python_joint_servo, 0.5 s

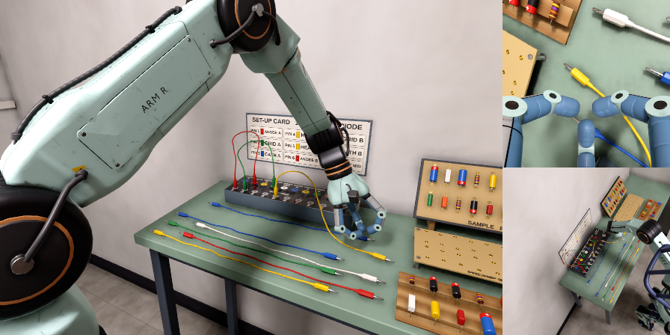R joints 5 39 88 -38 46 -72, 540 -169 47, 2 -46 -89, -7 88 -46, 16, tips 0 -16 133, 14 8 132, -14 8 132. Torso joints 231. Base. Camera -66 -344 428, 71 61 -34, 64 -76 -3
arm.servo_j([0.092, 0.679, 1.534, -0.666, 0.808, -1.258])
arm.gripper.move(0.016)
arm.move_thumb(0.000, -0.016, 0.133)
arm.move_index(0.014, 0.008, 0.132)
arm.move_middle(-0.014, 0.008, 0.132)
torso.move(0.231)
base.move(0.000, 0.000, 0.000)

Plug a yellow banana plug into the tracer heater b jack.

arm.servo_j([0.112, 0.715, 1.534, -0.694, 0.768, -1.237])
arm.gripper.move(0.017)
arm.move_middle(-0.015, 0.009, 0.132)
